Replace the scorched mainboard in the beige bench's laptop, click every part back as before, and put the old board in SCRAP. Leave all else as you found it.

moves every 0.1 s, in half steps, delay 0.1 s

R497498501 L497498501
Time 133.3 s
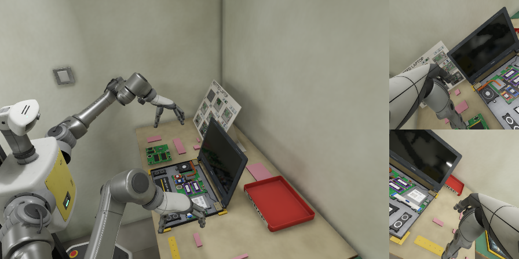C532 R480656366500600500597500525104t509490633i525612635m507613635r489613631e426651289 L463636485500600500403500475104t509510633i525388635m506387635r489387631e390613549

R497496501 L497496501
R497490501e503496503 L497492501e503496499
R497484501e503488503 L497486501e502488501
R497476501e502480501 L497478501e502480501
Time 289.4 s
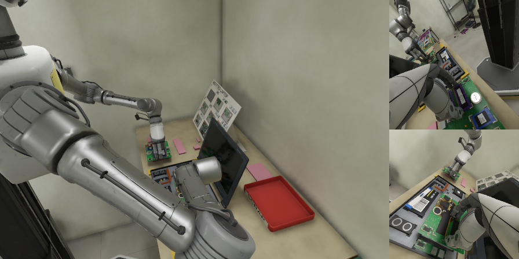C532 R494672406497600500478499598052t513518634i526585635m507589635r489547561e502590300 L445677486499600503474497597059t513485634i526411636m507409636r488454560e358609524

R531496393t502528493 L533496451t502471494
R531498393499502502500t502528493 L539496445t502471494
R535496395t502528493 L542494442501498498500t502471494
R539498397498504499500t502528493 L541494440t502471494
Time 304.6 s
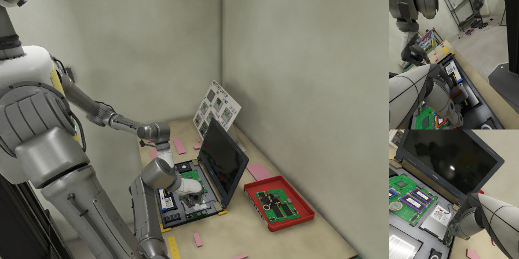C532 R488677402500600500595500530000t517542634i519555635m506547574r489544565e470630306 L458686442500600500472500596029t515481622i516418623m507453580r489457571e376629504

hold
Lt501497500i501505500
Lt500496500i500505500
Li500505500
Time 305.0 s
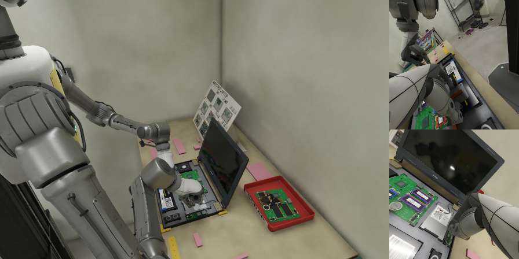C532 R488677402500600500595500530000t517542634i519555635m506547574r489544565e470630306 L458686442500600500472500596021t515476622i517425624m507453580r489457571e376629504

Lt500501500i500501500
Rt501503499 Lt500498500i500503499m500500499r500500499
Lt500495499i501505498m500500497r500500497
Lt500493499i501507498m500500496r500500497
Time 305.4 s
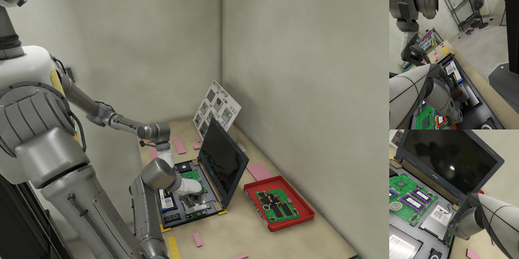C532 R488677402500600500595500530000t517542634i519555635m506547574r489544565e470630306 L458686442500600500472500596019t516475622i517426624m507453580r489457571e376629504

Lt500492498i501508497r500500497
Lt500493499i501507499m500500497r500500497
Lt500495499i501506499m500500497r500500497
Lt500495499m500500497r500500497
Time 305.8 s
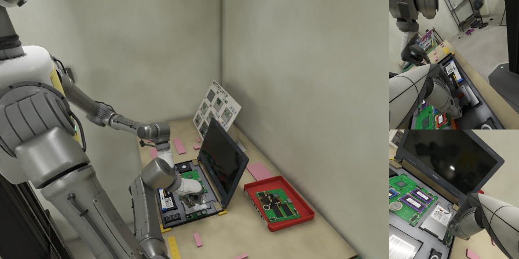C532 R488677402500600500595500530000t517542634i519555635m506547574r489544565e470630306 L458686442500600500472500596006t517467621i519434621m507453575r489457567e376629504

Lt500495499i501504499m500500497r500499497
Lt500496500i500504500m500500497r500499497
L498496499t500496500m500500497r500499497
L498492499t499503502i499497503m500500509r500501508
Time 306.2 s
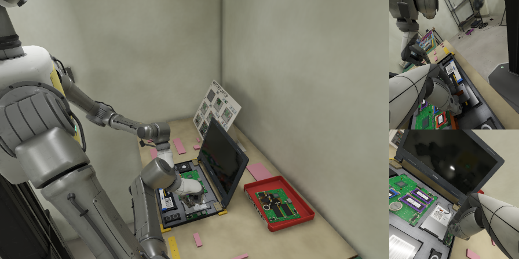C532 R488677402500600500595500530000t517542634i519555635m506547574r489544565e470630306 L458686442500600500472500596000t518461620i519439621m507453571r489456563e376629504

Lt500500502i500499503
Lt500498502i500502502m500499508
hold
Lt500498500
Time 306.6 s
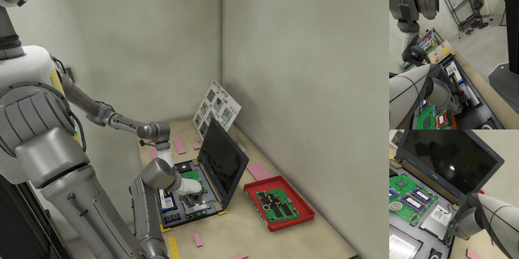C532 R488677402500600500595500530000t517542634i519555635m506547574r489544565e470630306 L458685442500600500472500596000t518460623i519439624m507453580r489457571e376629505

L498496499t499504500i499494500
L498492499t499508500i499490500
L498490499500502500500t498511500i498488500
L496490498500504500500t498511500i498489500
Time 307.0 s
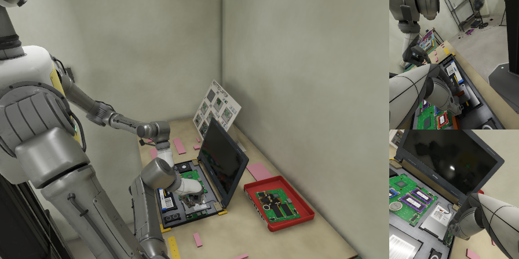C532 R488677402500600500595500530000t517542634i519555635m506547574r489544565e470630306 L458684442500600500472500596008t517467623i518431624m507453580r489457571e376628505

L496494500500506500500t498511500i498490500
L496496500500508500500t498511499i499490499
L496496500500508500500
Lt499504500
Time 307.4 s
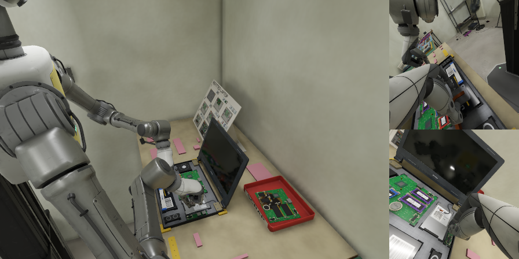C532 R488677402500600500595500530000t517542634i519555635m506547574r489544565e470630306 L458683442500600500476500597026t515479622i517420623m507453580r489457571e377627506

hold
hold
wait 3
L498506499
L496512498
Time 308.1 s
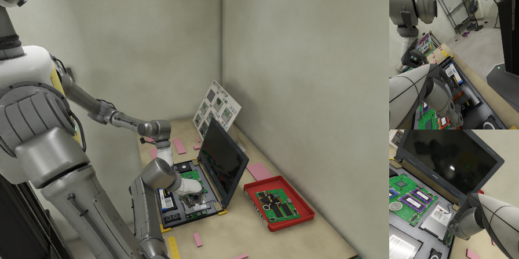C532 R488677402500600500595500530000t517542634i519555635m506547574r489544565e470630306 L458683442500600500477500597030t514481622i516418623m507453580r489457571e378627506

L496514498499502502500
L496514498
hold
L498502499
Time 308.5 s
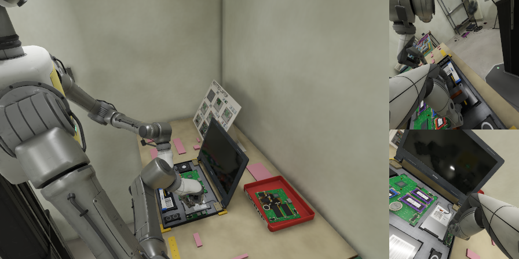C532 R488677402500600500595500530000t517542634i519555635m506547574r489544565e470630306 L457686441499600500478500598030t514481622i516418623m507453580r489457571e378627506

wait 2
Lt501496500i500503501
Lt501494500i500505501
hold
Lt501496500i501505500
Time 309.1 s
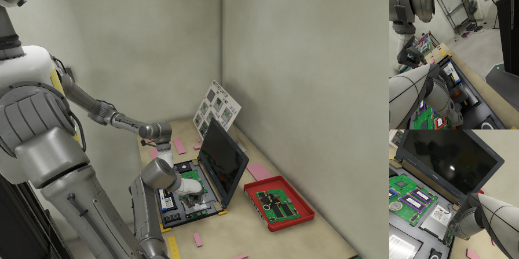C532 R488677402500600500595500530000t517542634i519555635m506547574r489544565e470630306 L457686441499600500478500598024t515477622i517420624m507453580r489457571e378628505

Lt501496500i501505500
Lt500501500i500501500
Lt500497499i500504499m500500499
Lt500494499i501507498m500500497r500500497
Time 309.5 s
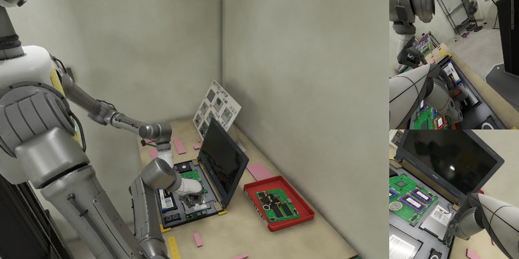C532 R488677402500600500595500530000t517542634i519555635m506547574r489544565e470630306 L457686441499600499478500598021t515475622i517422624m507453580r489457571e378628505

Lt500493499i501508498m500500496
Lt500492498i501509497r500500497
Lt501491498i502510497m500500497r500500497
Lt501491498m500500497r500500497
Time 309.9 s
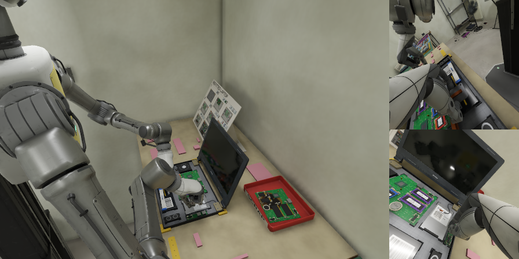C532 R488677402500600500595500530000t517542634i519555635m506547574r489544565e470630306 L457686441499600500478500598021t515475622i517423624m507453576r489457568e378628505

Lt501491498m500500497r500500497
Lt501491498i501510497m500500497r500499497
hold
Lt501491498m500500497r500499497
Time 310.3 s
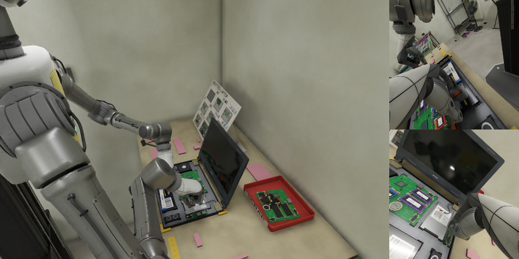C532 R488677402500600500595500530000t517542634i519555635m506547574r489544565e470630306 L457686441499600500478500598021t515475622i517423624m507453572r489456564e378628505

hold
Lt501491498m500499497r500499498
hold
hold
L498498499t501491498m500499499r500499499
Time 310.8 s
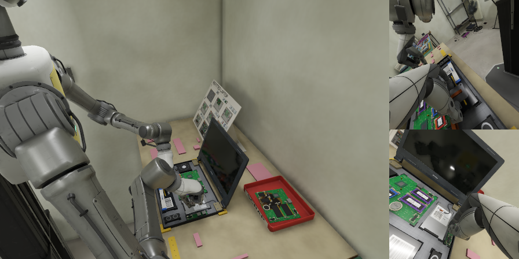C532 R488677402500600500595500530000t517542634i519555635m506547574r489544565e470630306 L457686441499600500478500598022t515475622i517423624m507452568r489455561e378628505

L498494499
L498488499
L498484499
L498482499
L497482501
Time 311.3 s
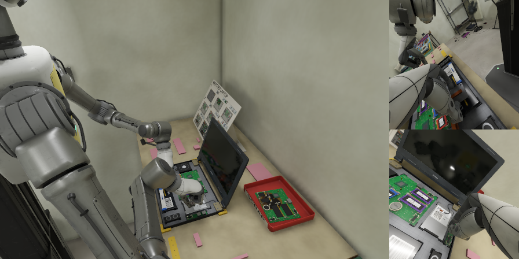C532 R488677402500600500595500530000t517542634i519555635m506547574r489544565e470630306 L457684441499600500478500598022t515475622i517423624m507451568r489454560e378627506

hold
L500494500
hold
hold
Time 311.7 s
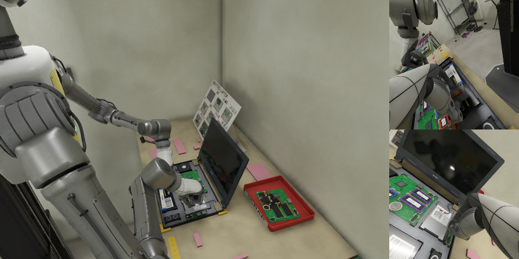C532 R488677402500600500595500530000t517542634i519555635m506547574r489544565e470630306 L457682442499600500478500598022t515475622i517423624m507451568r489454560e378626507

L504480500
L515462505
L544468518503496499500
L574484530503492499500
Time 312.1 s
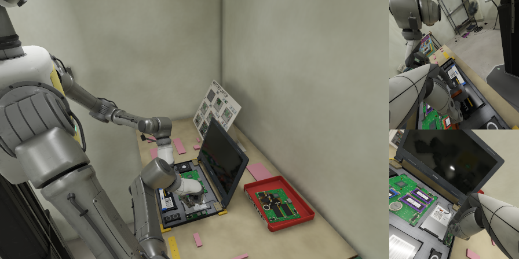C532 R488677402500600500595500530000t517542634i519555635m506547574r489544565e470630306 L460678442500600500478500598022t515475622i517423624m507451568r489454560e382624508

L592494536503490499500
L595498537503490497500
L582510533503490497500
L563522527503492497500
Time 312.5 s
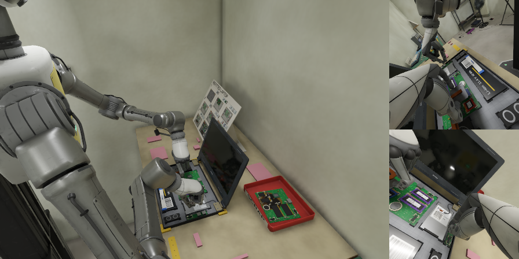C532 R488677402500600500595500530000t517542634i519555635m506547574r489544565e470630306 L479677450500600502471498596022t515475622i517423624m507451568r489454560e396621506

L535530516
L513532506
L500522500
L496508498
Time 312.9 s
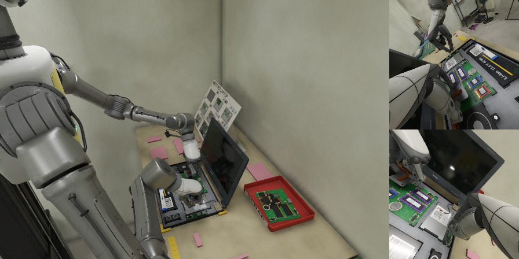C532 R488677402500600500595500530000t517542634i519555635m506547574r489544565e470630306 L486683453501600503469497595022t515475622i517423624m507451568r489454560e399622504

hold
hold
L497504501
L499510502502500501500
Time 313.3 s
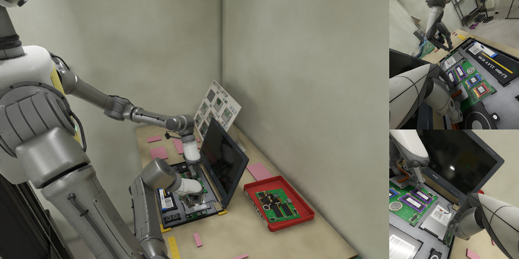C532 R488677402500600500595500530000t517542634i519555635m506547574r489544565e470630306 L486684453501600503469497595022t515475622i517423624m507451568r489454560e399622504

L499510502
L497506501
L497506501
hold
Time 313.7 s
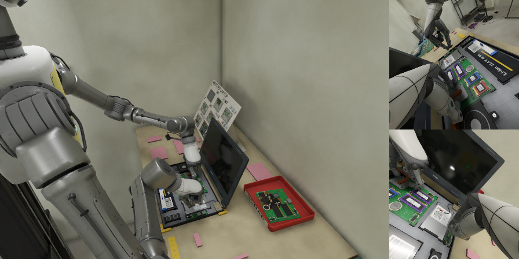C532 R488677402500600500595500530000t517542634i519555635m506547574r489544565e470630306 L486686453500600504469497595022t515475622i517423624m507451568r489454560e399622503

L498502499
hold
hold
Lt501492498i501507498
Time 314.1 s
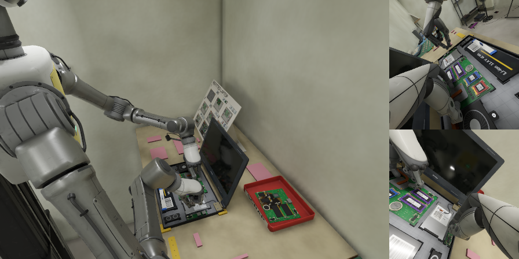C532 R488677402500600500595500530000t517542634i519555635m506547574r489544565e470630306 L486687453501600504469497595022t515475622i517423623m507451568r489454560e399623503

Lt500497499i500502499
Lt500501500i500499500
hold
Lt500502500i500499500
Li500498500
Lt499504500i499496500
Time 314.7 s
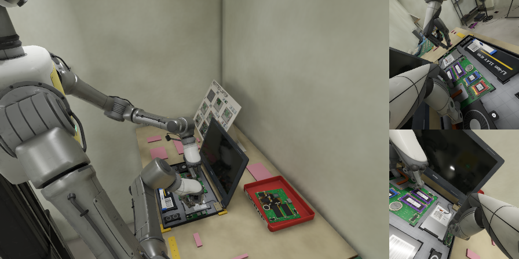C532 R488677402500600500595500530000t517542634i519555635m506547574r489544565e470630306 L486687453501600504469497595023t515476622i517422623m507451568r489454560e399623503

Lt499504500i499495500
Li499497500m500501504r500501504
Li500499500m500501506r500503506
Lm500500506r500503507
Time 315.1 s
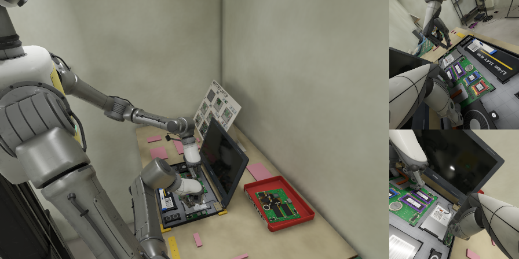C532 R488677402500600500595500530000t517542634i519555635m506547574r489544565e470630306 L486687453501600504469496595030t515480622i516418623m507452570r489455562e399623503

L498490499m500500506r500501506
L498482499m500501506r500500505
L497478501m500501505
L497480501r500500502
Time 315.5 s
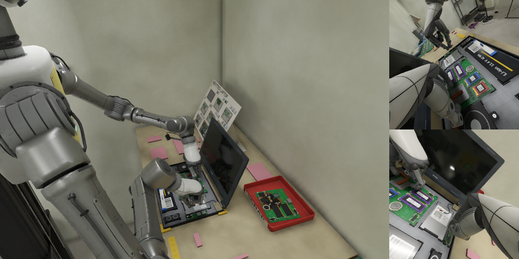C532 R488677402500600500595500530000t517542634i519555635m506547574r489544565e470630306 L486685453501600504469496595029t515481622i516418623m507453578r489457570e399622504

L498486499
hold
hold
hold
L495482502
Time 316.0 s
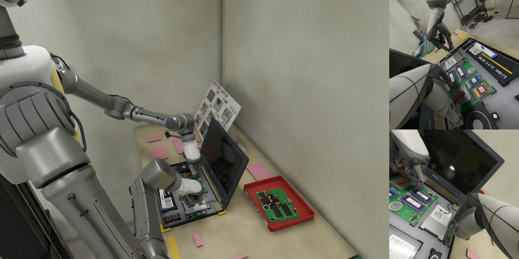C532 R488677402500600500595500530000t517542634i519555635m506547574r489544565e470630306 L486683453501600504469496595029t515481622i516418623m507453580r489457571e399621504

L489470510
L474470528
R497498503 L457480546497500501500e458492529
R496492518 L446486559
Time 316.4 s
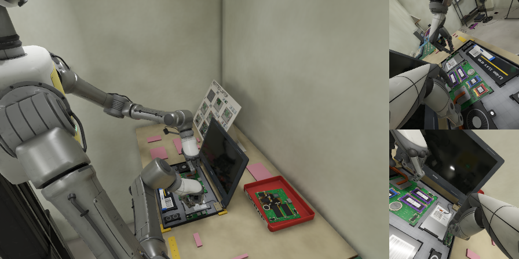C532 R488677402500600500595500530000t517542634i519555635m506547574r489544565e470630306 L484678456501600504469496595029t515481622i516418623m507453580r489457571e397620507

R493486539 L442490564
R491488568 L441490565497502501500
R490494592e509528599 L440492567
R489498605e511524611 L440492567
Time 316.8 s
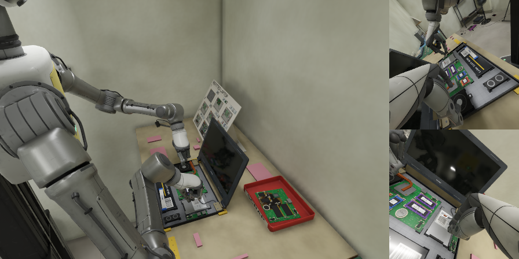C532 R487675410500600500595500530000t517542634i519555635m506547574r489544565e470633314 L472676469501600502469498595029t515481622i516418623m507453580r489457571e384617515

R488498607e507518613 L441490565497500501500
R486498606e502512611 L441490561
R487498604e498506609 L444490560
R490500599e496500599 L449492554499502502500
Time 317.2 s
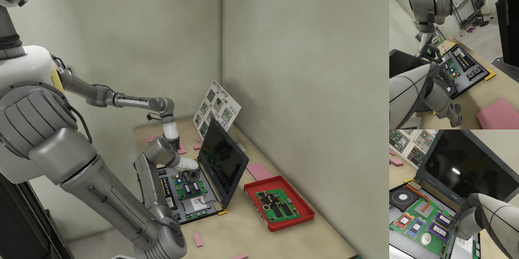C532 R485676436500600499595501530000t517542634i519555635m506547574r489544565e471637344 L459674484501600501469500595029t515481622i516418623m507453580r489457571e367610524

R491504586e496496586 L458492544
R495516555 L467494533499500502500
R498526523 L478494523
R499520502 L489496510
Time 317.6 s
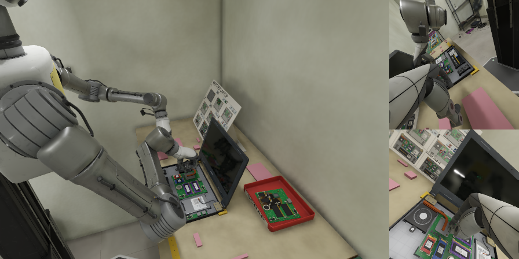C532 R483677451500600499595500530000t517542634i519555635m506547574r489544565e470637356 L451673493500600500470500595029t515481622i516418623m507453580r489457571e362606526

hold
R500500496
hold
L499498497
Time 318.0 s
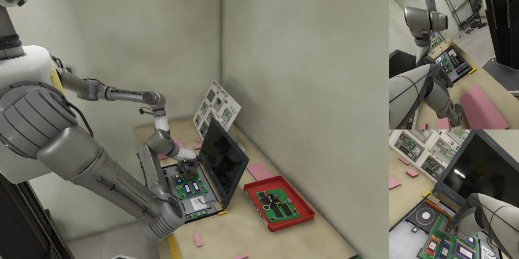C532 R483680452500600500595500530000t517542634i519555635m506547574r489544565e469637356 L450673495500600500470500595029t515481622i516418623m507453580r489457571e360605527

hold
hold
R500498496 L500496496
hold
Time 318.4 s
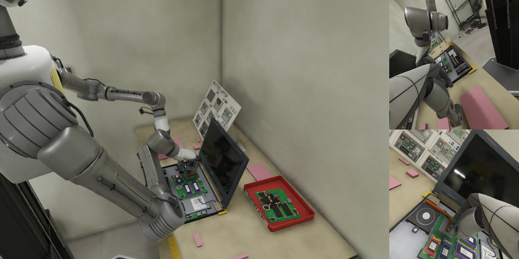C532 R483680452500600500595500530000t517542634i519555635m506547574r489544565e469637356 L450673495500600500470500595029t515481622i516418623m507453580r489457571e360605527

L500498496
hold
hold
R499504497
R499512497
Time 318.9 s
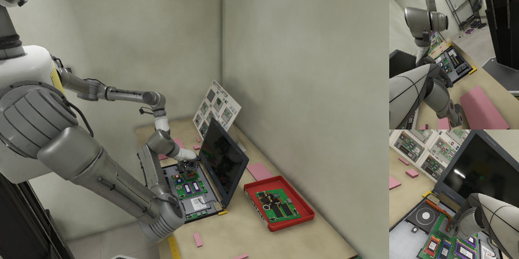C532 R483680452500600500595500530000t517542634i519555635m506547574r489544565e469637356 L450673495500600500470500595029t515481622i516418623m507453580r489457571e360605527

R499516497
R499516497
R500516496
R500522496
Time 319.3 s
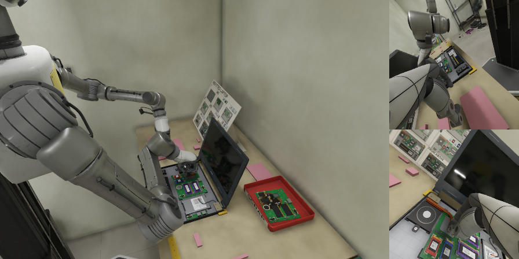C532 R484683452500600500595500530000t517541634i519554635m506547574r489544565e468638356 L450672494500600500470500595029t515481622i516418623m507453580r489457571e360605527

R498530495500500500500
R497534497i500500499
R495534496t504522491i503484492
Rt508539480i507468480m500500499r500500499
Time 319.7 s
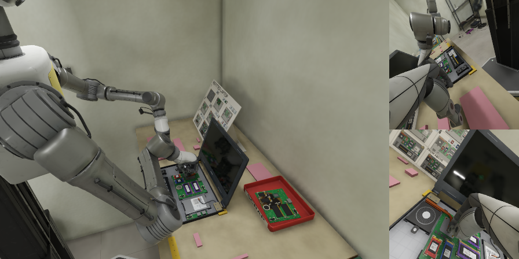C532 R484683452502600502596498530000t517540634i519552634m506547574r489544565e468638355 L449672494500600500470500595029t515481622i516418623m507453580r489457571e361605527

Rt511548471i510459470m500500497r500501498
Rr500501497
R495530496m501500497r500501497
R495514496m501501497
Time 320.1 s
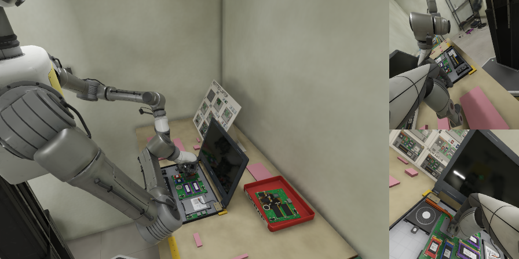C532 R484683452501600502596498529000t517541634i519550634m506548571r489545563e468638355 L449672494500600500470500595029t515481622i516418623m507453580r489457571e361606527

R499496493500500500500t511548471r500501498e507498494
R507486475t507548471i509459470m500501498e515496478
R517480453t507548471i510459470e517494457
R520486432497498501500t507546471e516492441
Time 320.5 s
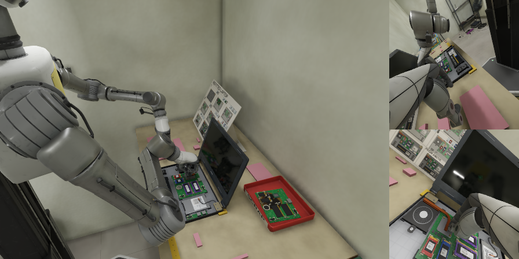C532 R485682449501600502596498529000t518544634i519553635m507549568r489546560e469638353 L450673495500600500470500595029t515481622i516418623m507453580r489457571e361606527

R523494422t506545472i510456468e516492432
R520502437t506544472e512494446
R515508458499500502500t506544472e506496463
R505514480t506544472e500498485
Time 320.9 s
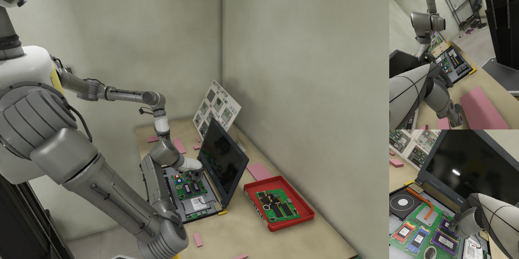C532 R490681435501600501595499530000t518545633i518554635m507549568r489546560e472636338 L450672494500600500470500595029t515481622i516418623m507453580r489457571e360606527

R501516494t509541474i510458471m500500499r500501499
R499518497t507534481i507465479m500501497r500501498
R499516497t506526486i506473485r499501498
R497522497t504518491i504482491m500501497r499501498
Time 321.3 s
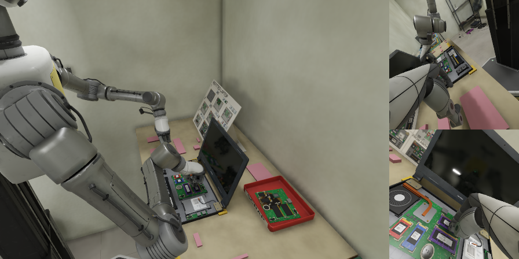C532 R490684434501600501595499530000t517544634i518553635m507549566r489547559e472636337 L450672495500600500470500595029t515481622i516418623m507453580r489457571e360605527

R497528497t502510495i502492496m500501497r500501498
R495528496t501502498i501502501m500501498r500501498
R494528495497500503500t500502498i500504501m500499503r500500501
R493528497m500498506r500499504
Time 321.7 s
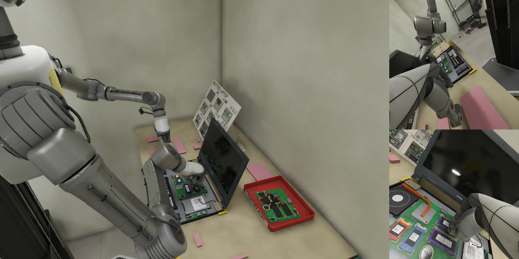C532 R491684434501600502595498530000t517539633i519551634m507550564r489547558e472637337 L450672494500600500470500595029t515481622i516418623m507453580r489457571e361606527

Rm500498507r500498505
R493524497i500504502m500499506r500498505
R495508496499500502500t501503499
R494490495500500500500r500499502
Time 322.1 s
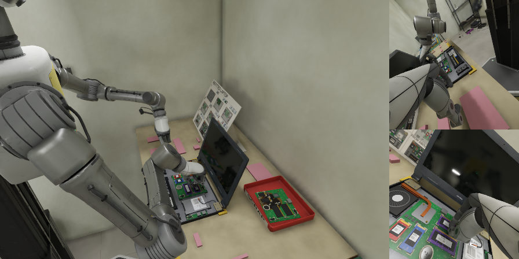C532 R491684434501600501595499530000t517539633i519552634m507548572r489545564e472637337 L450673494500600500470500595029t515481622i516418623m507453580r489457571e361606527

R477482492i500504501m500500501e499500497
R458478487t502510496i501494497m500499502r500500501
R452490485497500501500t506527488i505474486m500500501
R458502485t499492502i499504502m499500507r500499507
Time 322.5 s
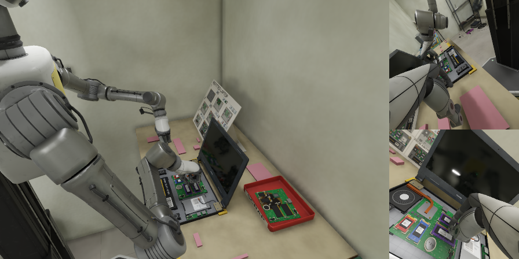C532 R485681433501600501595498530000t518543631i519554634m507547574r489545565e471637336 L450673495500600500470500595029t515481622i516418623m507453580r489457571e360606527

R476512491499500502500t498492502i499506502
R491518496t499493502
R501518498i500501500
R501516498
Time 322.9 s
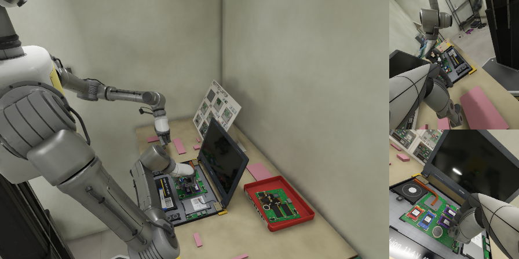C532 R481684432501600500595499530000t516536633i519555635m506547580r489543571e467639336 L450672495500600500470500595029t515481622i516418623m507453580r489457571e361605527

R497522497t500501500i500503501
R497526497
R497528497t500502500i499503501
Rt501503499i501497499
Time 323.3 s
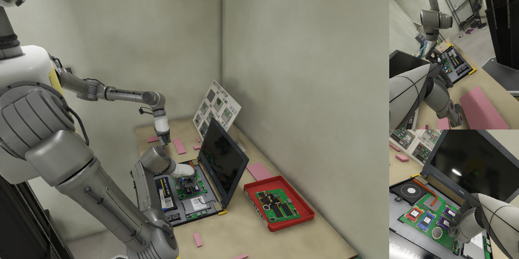C532 R482684432502600502596498530000t516537634i519553635m506547580r489543572e467639335 L449672494500600500470500595029t515481622i516418623m507453580r489457571e361605527

Rt504521492i504479490m500500498r500500497
Rt507536481i508464476m500500496
R492524494t508537479i509462473r500500497e502500501
R492508494497500501500t506529485i507470481m500500497r500500497e504498500
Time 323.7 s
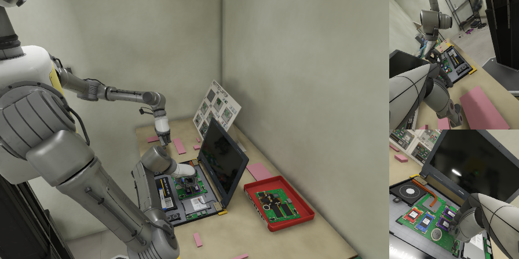C532 R482684432502600502596498529000t517542632i519551634m506548577r489543569e468639335 L450673494500600500470500595029t515481622i516418623m507453580r489457571e361606527

R492490498500500500500t504520490i505477487m501500497r500500497
R482480520t502511494i504485492m501500497r500500497
R469478548t501503498i502495497m500500497r500501497
R454488567497498501500t499494501i500504502m500500497r500501497e485506581
